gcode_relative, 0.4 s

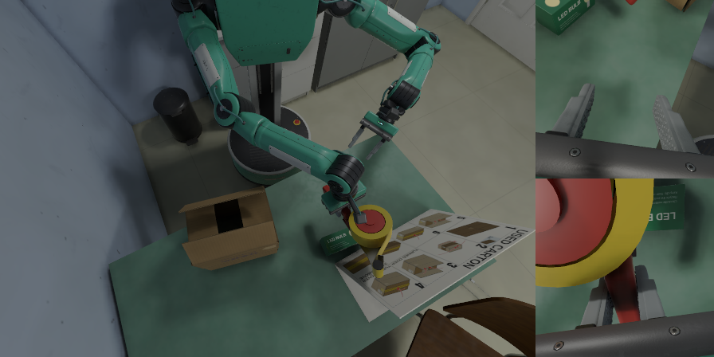R 756 145 940, 16 19 -97, 34 -93 -13, 22. L 556 259 935, 48 -59 -65, -77 -64 1, 60. Base. Camera 944 -89 1658, -41 3 -91, 13 99 -3

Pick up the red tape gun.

T1 G91 G1 X-27.0 Y10.4 Z-9.7 A-0.2 B5.1 C-15.0 S0.1
